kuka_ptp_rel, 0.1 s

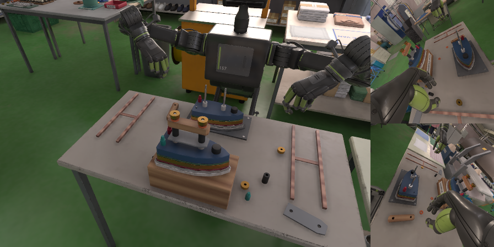R joints 129 65 -101 101 130 -79 -25, 407 -239 222, -5 2 -100, 40 91 0, 15, tips 15 32 124, 24 62 126, 6 62 125, -9 40 66, -21 39 59. L joints 103 57 -69 83 117 -92 -30, 472 267 222, -5 -2 -100, -40 92 0, 29, tips 15 -25 124, 24 -69 125, 6 -69 125, -10 -41 66, -22 -39 59. Torso joints 235. Base. Camera 1165 142 667, -72 -26 -64, -34 94 0

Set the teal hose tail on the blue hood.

L: PTP_REL {A1 -0.48, A2 -0.54, A3 -0.30, A4 -0.37, A5 -0.95, A6 1.07, A7 0.71}
L: GRIP(34.8)
L: SET_thumb({thumb_x 0.0, thumb_y 1.6, thumb_z 0.0})
L: SET_index({index_x 0.0, index_y -2.3, index_z -0.1})
L: SET_middle({middle_x 0.0, middle_y -2.2, middle_z 0.1})
